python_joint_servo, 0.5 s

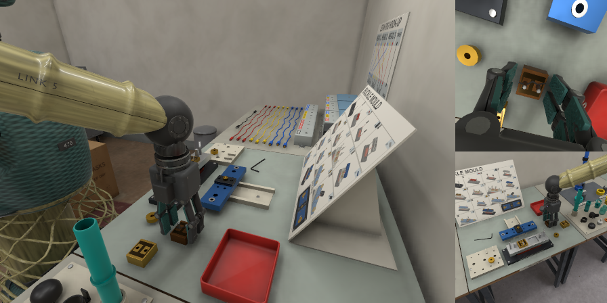R joints 129 39 44 111 -66 -64 -29, 697 -191 31, 0 1 -100, 99 -13 -1, 53. Torso joints 416. Camera 896 -526 372, -25 88 -41, 97 26 -2
arm.servo_j([2.251, 0.678, 0.772, 1.930, -1.151, -1.118, -0.503])
arm.gripper.move(0.053)
torso.move(0.416)

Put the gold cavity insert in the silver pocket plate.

arm.servo_j([2.269, 0.679, 0.776, 1.928, -1.136, -1.133, -0.510])
